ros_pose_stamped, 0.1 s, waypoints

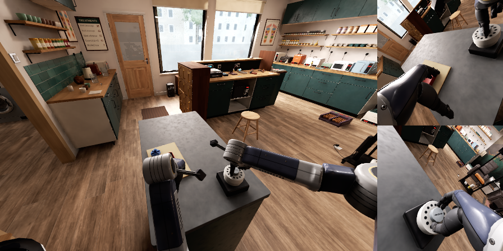R 569 -131 971, 1 1 -100, 84 -55 0, 45, tips 16 17 124, 24 77 126, 6 77 126, -10 40 66, -22 39 59. L 440 110 1011, 0 0 -100, -100 0 0, 96, tips 15 12 123, 21 -106 124, 4 -106 125, -13 -107 122, -28 -104 102. Base. Camera 122 14 1489, 83 15 -54, 17 -98 0
right_pose: {position: {x: 0.5693, y: -0.1307, z: 0.9709}, orientation: {x: -0.880, y: -0.475, z: -0.004, w: 0.001}}
right_gripper: {position: 0.0453}
right_thumb: {thumb_x: 0.0155, thumb_y: 0.0168, thumb_z: 0.1243}
right_index: {index_x: 0.0237, index_y: 0.0769, index_z: 0.1257}
right_middle: {middle_x: 0.0060, middle_y: 0.0772, middle_z: 0.1256}
right_ring: {ring_x: -0.0099, ring_y: 0.0398, ring_z: 0.0657}
right_little: {little_x: -0.0218, little_y: 0.0394, little_z: 0.0591}
left_pose: {position: {x: 0.4404, y: 0.1104, z: 1.0107}, orientation: {x: -0.707, y: 0.707, z: 0.002, w: 0.000}}
left_gripper: {position: 0.0960}
left_thumb: {thumb_x: 0.0150, thumb_y: 0.0120, thumb_z: 0.1231}
left_index: {index_x: 0.0211, index_y: -0.1057, index_z: 0.1242}
left_middle: {middle_x: 0.0040, middle_y: -0.1062, middle_z: 0.1253}
left_ring: {ring_x: -0.0125, ring_y: -0.1069, ring_z: 0.1215}
left_little: {little_x: -0.0281, little_y: -0.1044, little_z: 0.1022}
base: {forward: 0.0000, left: 0.0000, turn_left: 0.000}

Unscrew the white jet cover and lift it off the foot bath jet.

right_pose: {position: {x: 0.5681, y: -0.1302, z: 0.9695}, orientation: {x: -0.985, y: -0.175, z: 0.000, w: 0.002}}
right_gripper: {position: 0.0456}
right_thumb: {thumb_x: 0.0155, thumb_y: 0.0169, thumb_z: 0.1243}
right_middle: {middle_x: 0.0060, middle_y: 0.0776, middle_z: 0.1256}
right_ring: {ring_x: -0.0100, ring_y: 0.0400, ring_z: 0.0650}
right_little: {little_x: -0.0216, little_y: 0.0394, little_z: 0.0592}
left_pose: {position: {x: 0.4399, y: 0.1104, z: 1.0111}, orientation: {x: -0.707, y: 0.707, z: 0.001, w: 0.000}}
base: {forward: 0.0003, left: -0.0005, turn_left: 0.001}
